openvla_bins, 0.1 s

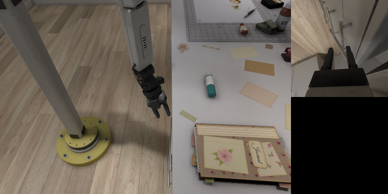R 67 65 777, 38 81 45, 90 -23 -36, 33. Camera 721, -4 -67 -74

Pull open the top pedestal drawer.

134 137 133 128 128 128 124
